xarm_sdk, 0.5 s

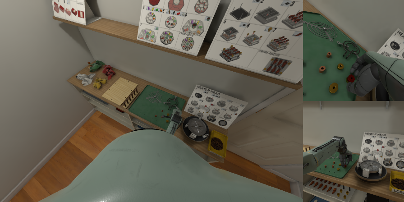R 494 -258 904, 0 0 -100, 86 -52 0, 33, tips 20 30 148, 31 82 150, 8 82 150, -13 48 80. Base. Camera 101 -7 1807, 56 -5 -83, -10 -100 0
arm.set_servo_cartesian([494.2, -257.5, 904.1, -179.9, -0.1, 58.9])
arm.set_gripper_position(242)
arm.move_thumb(19.6, 30.3, 148.4)
arm.move_index(30.6, 82.2, 149.7)
arm.move_middle(8.1, 82.3, 149.9)
arm.move_ring(-13.4, 48.4, 80.1)
base.move(0.0, 0.0, 0.0)

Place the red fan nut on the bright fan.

arm.set_servo_cartesian([494.4, -257.7, 897.6, -180.0, -0.1, 58.9])
arm.set_gripper_position(200)
arm.move_thumb(19.6, 34.3, 148.4)
arm.move_index(30.6, 78.2, 149.7)
arm.move_middle(8.1, 77.3, 149.9)
arm.move_ring(-13.4, 47.9, 80.2)
base.move(0.2, 0.1, 0.0)
